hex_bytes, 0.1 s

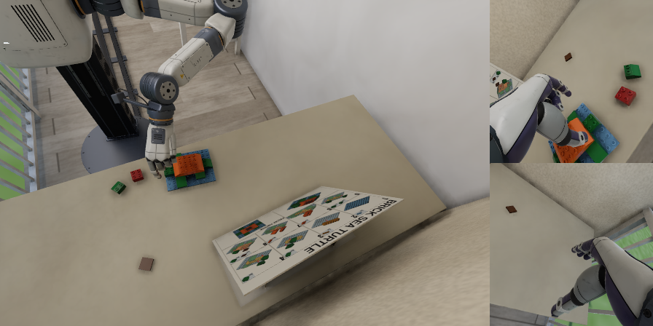R -504 494 204, 0 100 0, 28 0 -96, 96, tips 15 -12 123, 21 106 124, 4 106 125, -13 107 122, -28 104 102. L -179 636 324, 0 100 0, 2 0 100, 50, tips 15 -3 124, 15 -91 125, 6 -44 74, -10 -40 63, -22 -39 57. Base. Camera 738, 10 88 46, 99 -11 0

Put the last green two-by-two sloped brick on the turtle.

80080080080080080000080080080080080080080080080080080080080080080090377F8048017FC8CB7BF800800800800800800800800800800800800804800812800800800
